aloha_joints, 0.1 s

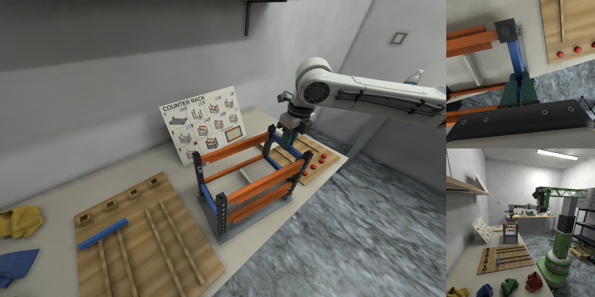R joints 91 87 -88 125 88 -93 -137, 691 -271 239, 0 0 -100, -16 -99 0, 11. Torso joints 483. Base. Head -37 43. Camera 508 145 590, 58 -44 -68, -60 -80 0
[1.586, 1.516, -1.540, 2.186, 1.539, -1.627, -2.387, 0.12, 0.483, 0.000, 0.000, 0.000, -0.650, 0.750]

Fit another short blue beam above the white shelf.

[1.587, 1.516, -1.541, 2.187, 1.538, -1.627, -2.386, 0.28, 0.483, 0.000, 0.000, 0.000, -0.650, 0.747]
